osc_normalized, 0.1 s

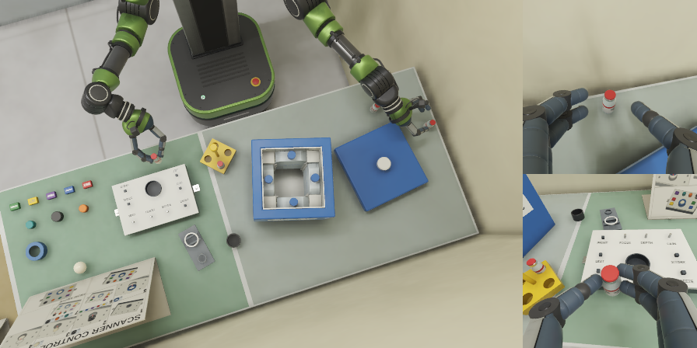R 534 -307 127, 81 9 -58, 12 -99 1, 17, tips 0 -17 145, 12 16 146, -12 18 146. L 664 556 91, 27 80 -54, 95 -32 0, 50, tips 0 34 145, 12 -33 147, -12 -33 147. Base. Camera 858 -70 1350, -14 5 -99, 30 96 1

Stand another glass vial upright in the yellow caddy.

[0.037, 0.143, -0.044, 0.002, -0.007, 0.124, 0.96, 0.000, 0.000, 0.000, 0.000, 0.000, 0.000, 0.000, 0.000, 0.000, 0.000, 0.000, 0.000, 0.000, 0.000, 0.000, 0.20, 0.000, 0.000, 0.000, 0.000, 0.000, 0.000, 0.000, 0.000, 0.000, 0.000, 0.000, 0.000]
